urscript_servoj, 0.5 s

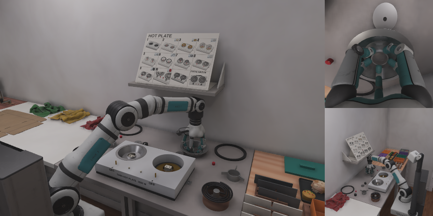R joints 26 40 60 -1 79 -26, 669 -308 17, 0 0 -100, 100 0 0, 43, tips 0 -26 147, 28 -9 147, 18 26 147, -18 25 147, -26 -8 147. Torso joints 459. Base. Camera -315 -622 609, 84 43 -33, 45 -89 -1
servoj([0.4520, 0.7046, 1.0444, -0.0121, 1.3712, -0.4453])
rq_move(186)
set_thumb([0.000, -0.026, 0.147])
set_index([0.028, -0.009, 0.147])
set_middle([0.018, 0.026, 0.147])
set_ring([-0.018, 0.025, 0.147])
set_little([-0.026, -0.008, 0.147])
set_torso([0.459])
set_base([0.000, 0.000, 0.0000])

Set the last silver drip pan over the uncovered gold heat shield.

servoj([0.4771, 0.6457, 1.1171, 0.0322, 1.3135, -0.4773])
rq_move(213)
set_thumb([0.000, -0.022, 0.144])
set_index([0.019, -0.007, 0.143])
set_middle([0.013, 0.017, 0.143])
set_ring([-0.011, 0.015, 0.143])
set_little([-0.017, -0.006, 0.143])
set_base([0.000, 0.000, 0.0001])
